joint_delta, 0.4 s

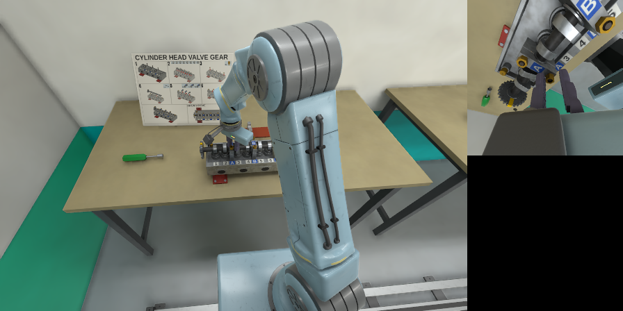R joints -23 28 -6 108 -9 52 41, 514 147 145, 0 0 -100, -66 -75 0, 21. Torso joints 490. Base. Camera 17 179 674, 64 -5 -76, -8 -100 0

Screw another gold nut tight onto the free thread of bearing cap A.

R537496532505482495385500 B500500500
